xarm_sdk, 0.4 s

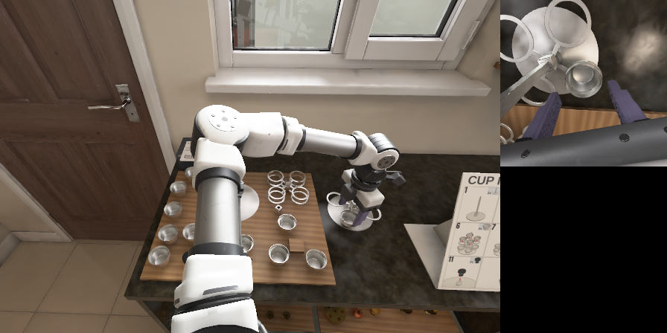R 576 -408 72, 1 -1 -100, -100 -1 -1, 65. Base. Head -15 43. Camera 250 -22 635, 71 -19 -68, -26 -97 0
arm.set_servo_cartesian([576.1, -407.9, 72.3, -179.6, -0.3, -89.7])
arm.set_gripper_position(498)
base.move(0.0, 0.0, 0.0)
head.move(-15.1, 42.9)

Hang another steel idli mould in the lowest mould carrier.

arm.set_servo_cartesian([591.1, -321.8, 89.4, -179.5, -0.1, -101.1])
base.move(-0.1, -0.1, 0.0)
